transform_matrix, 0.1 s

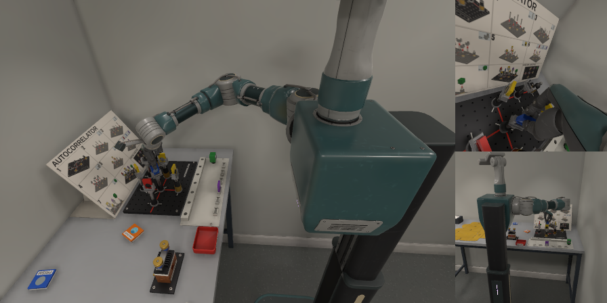R 592 -306 145, -3 0 -100, 57 -82 -1, 3, tips 15 35 125, 24 52 126, 6 55 125, -10 43 56, -22 42 51. Base. Camera 207 386 698, 10 -81 -57, -99 -9 -5
matrix: 0.818 0.575 -0.029 0.592 0.575 -0.818 -0.003 -0.306 -0.026 -0.015 -1.000 0.145; gripper: 0.003; thumb: 0.015 0.035 0.125; index: 0.024 0.052 0.126; middle: 0.006 0.055 0.125; ring: -0.010 0.043 0.056; little: -0.022 0.042 0.051
base: 0.000 0.000 0.000

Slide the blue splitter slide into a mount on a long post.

matrix: 0.818 0.574 -0.029 0.592 0.574 -0.819 -0.002 -0.306 -0.025 -0.015 -1.000 0.140; gripper: 0.000; thumb: 0.020 0.051 0.120; index: 0.023 0.047 0.124; middle: 0.005 0.050 0.122; ring: -0.010 0.043 0.055; little: -0.021 0.041 0.052
